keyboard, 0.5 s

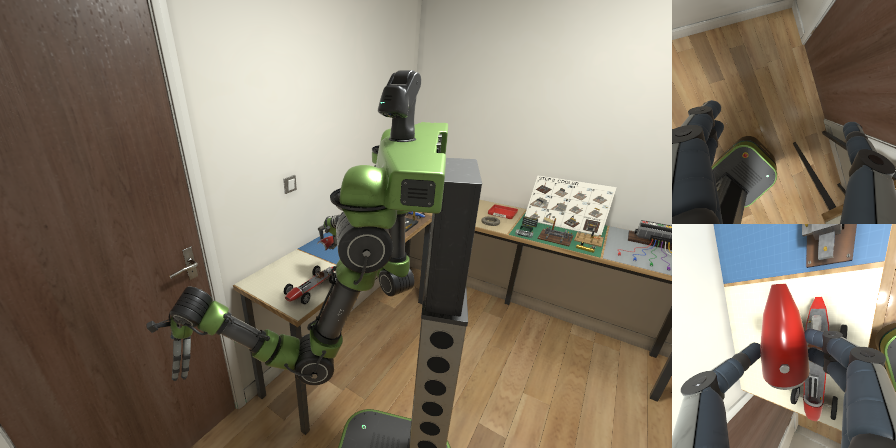R -62 783 1474, -26 89 38, 74 43 -52, 45, tips 0 -32 145, 12 29 146, -12 32 146. L -466 732 728, -32 95 -4, -46 -11 88, 126, tips 0 75 145, 12 -74 147, -12 -74 147. Base. Camera 1786, -1 42 91, 100 3 0

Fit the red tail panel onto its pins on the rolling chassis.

R> a1 f39 s3 k8 e1 l5 x15
